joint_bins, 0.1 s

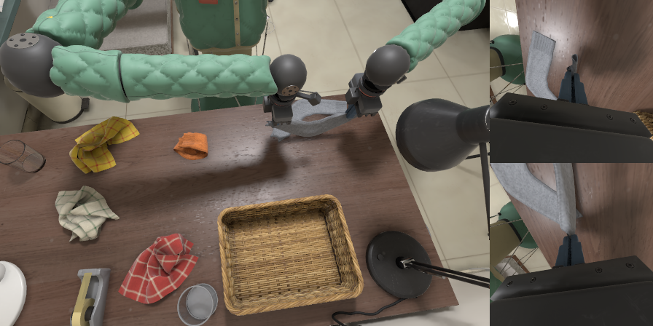R joints 103 16 -98 111 -76 82 2, 588 138 98, -8 -1 -100, 100 1 -8, 3. L joints 93 72 -88 126 97 -96 -35, 585 369 100, -8 0 -100, 100 1 -8, 3. Torso joints 449. Base. Camera 997 16 740, -40 2 -92, 9 100 -1

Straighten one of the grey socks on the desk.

127 128 130 129 132 130 124 1 128 130 129 131 134 125 135 1 128 128 128 128
